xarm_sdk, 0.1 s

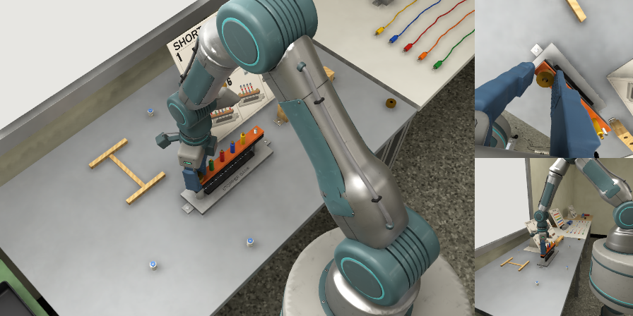R 502 35 102, 0 0 -100, 59 -81 0, 32. Camera -98 416 1187, 43 -36 -82, -64 -77 0
arm.set_servo_cartesian([502.3, 35.1, 102.1, 180.0, -0.3, 36.3])
arm.set_gripper_position(301)

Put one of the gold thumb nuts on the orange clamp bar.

arm.set_servo_cartesian([506.8, 38.8, 103.9, 180.0, -0.3, 61.7])
